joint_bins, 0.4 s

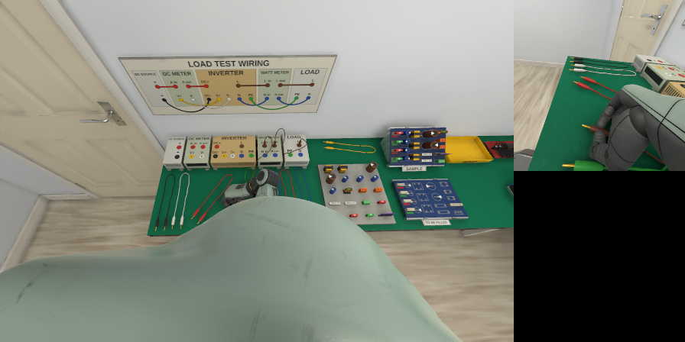R joints -10 -3 95 41 -98 -59, 337 194 -2, -41 3 -91, 15 99 -4, 0, tips 22 43 128, 25 66 130, 8 53 80, -14 49 71. Torso joints 727. Base. Head 15 61. Camera 93 17 889, 46 12 -88, 26 -97 0

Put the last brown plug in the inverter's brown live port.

128 126 133 127 128 129 1 128 129 127 128 128 128 128 128 126 128 129 126 128 128 128 128 128 128
